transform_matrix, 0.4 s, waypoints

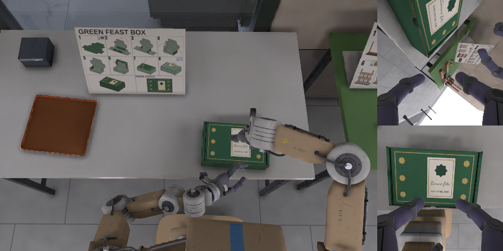R 447 -110 208, 17 0 -98, -2 -100 0, 46, tips 0 -32 146, 0 31 147. L 339 -102 174, 52 -72 -46, 65 -2 76, 45, tips 0 31 146, 0 -30 146. Base. Camera 100 87 1297, 34 1 -94, 4 -100 1
right matrix: 0.985 -0.022 0.173 0.447 -0.022 -1.000 -0.001 -0.110 0.173 -0.003 -0.985 0.208; gripper: 0.046; thumb: 0.000 -0.032 0.146; index: 0.000 0.031 0.147
left matrix: 0.560 0.646 0.519 0.339 0.691 -0.018 -0.723 -0.102 -0.458 0.763 -0.456 0.174; gripper: 0.045; thumb: 0.000 0.031 0.146; index: 0.000 -0.030 0.146
base: 0.000 0.000 0.000

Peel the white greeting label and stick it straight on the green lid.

done
